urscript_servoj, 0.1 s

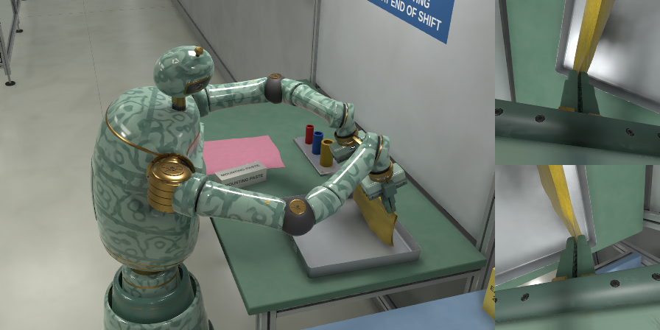R joints 95 21 -63 69 98 -110 -24, 696 -140 141, 34 8 -94, 92 19 35, 2. L joints 109 14 -90 75 108 -104 15, 649 62 137, 34 6 -94, -92 -19 -34, 2. Torso joints 213. Base. Camera 231 -1438 1048, 5 86 -50, 100 -5 0
servoj([1.6507, 0.3620, -1.1037, 1.2082, 1.7143, -1.9172, -0.4235]) # right
rq_move(250) # right
servoj([1.9071, 0.2428, -1.5760, 1.3121, 1.8870, -1.8066, 0.2698]) # left
rq_move(249) # left
set_torso([0.213])
set_base([0.000, 0.000, 0.0000])

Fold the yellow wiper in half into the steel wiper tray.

servoj([1.7179, 0.2646, -1.0772, 1.0063, 1.6554, -1.8715, -0.5438]) # right
rq_move(252) # right
servoj([1.9343, 0.1914, -1.5440, 1.1556, 1.8611, -1.8119, 0.1652]) # left
rq_move(255) # left
set_base([0.000, 0.000, 0.0001])
